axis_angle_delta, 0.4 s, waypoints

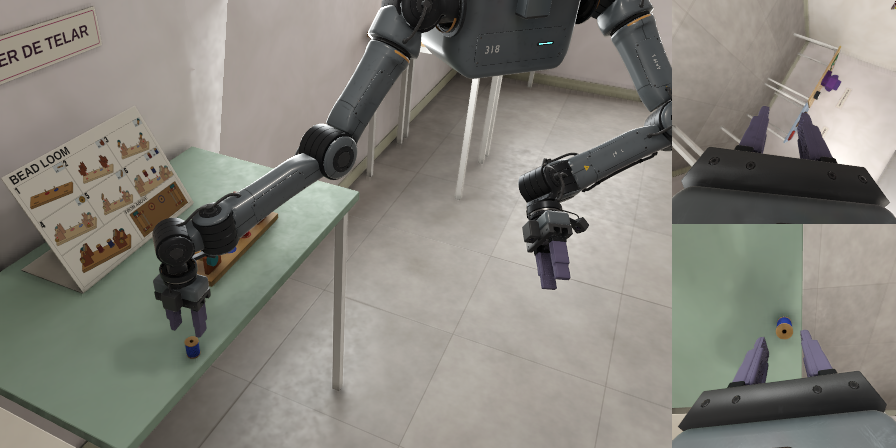R 245 -792 82, 0 0 -100, 63 77 0, 46. L 480 -116 210, 83 -30 -47, 49 0 87, 41. Base. Camera 1187 -824 952, -77 28 -57, 33 94 1

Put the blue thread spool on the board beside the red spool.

right position: -0.2 0.0 -5.7; rotation: -0.18 0.39 0.90 1.3
left position: 0.0 0.0 0.0
base: 0.0 0.0 0.0
